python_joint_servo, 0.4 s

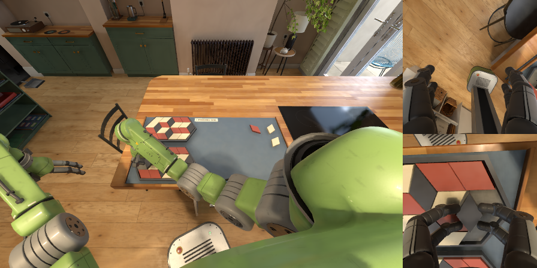R joints -31 25 20 64 124 142 91, 525 69 34, -1 -1 -100, 43 90 -1, 27, tips 18 -22 130, 18 21 131, -18 20 131, -18 -21 131. L joints 23 0 81 35 68 -157 151, 508 382 153, 0 0 -100, 29 -96 0, 126, tips 18 74 147, 18 -74 147, -18 -74 147, -18 74 147. Torso joints 805. Base. Head -25 53. Camera 102 -29 714, 55 -25 -80, -42 -91 0
right.servo_j([-0.543, 0.442, 0.357, 1.116, 2.163, 2.484, 1.584])
right.gripper.move(0.027)
right.move_thumb(0.018, -0.022, 0.130)
right.move_index(0.018, 0.021, 0.131)
right.move_middle(-0.018, 0.020, 0.131)
right.move_ring(-0.018, -0.021, 0.131)
left.servo_j([0.407, 0.005, 1.419, 0.604, 1.181, -2.736, 2.642])
left.gripper.move(0.126)
left.move_thumb(0.018, 0.074, 0.147)
left.move_index(0.018, -0.074, 0.147)
left.move_middle(-0.018, -0.074, 0.147)
left.move_ring(-0.018, 0.074, 0.147)
torso.move(0.805)
base.move(0.000, 0.000, 0.000)
head.move(-0.431, 0.918)

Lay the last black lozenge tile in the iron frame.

right.servo_j([-0.539, 0.435, 0.357, 1.123, 2.166, 2.481, 1.583])
right.gripper.move(0.013)
right.move_thumb(0.018, -0.019, 0.129)
right.move_index(0.018, 0.014, 0.128)
right.move_middle(-0.018, 0.013, 0.128)
right.move_ring(-0.018, -0.013, 0.126)
